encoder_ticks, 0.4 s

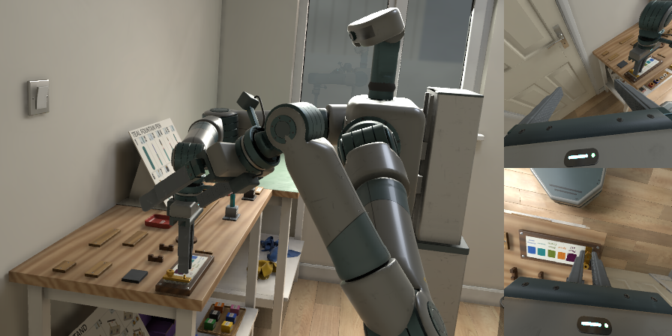R joints 86 -13 -95 86 -93 86 -84, 464 228 838, 0 0 -100, -5 100 0, 17. L joints -22 58 75 132 -82 91 -11, 391 522 1087, 76 -26 -59, -43 -89 -15, 128. Torso joints 638. Base. Camera 113 1365 1349, 18 -96 -22, -98 -19 7
3032,1901,970,3022,984,3022,1094,17,1798,2710,2899,3554,1110,3088,1927,128,638,0,0,2048

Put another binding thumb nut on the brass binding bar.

3026,1902,964,3021,979,3018,1093,0,1798,2709,2899,3554,1110,3088,1927,128,638,0,0,2048
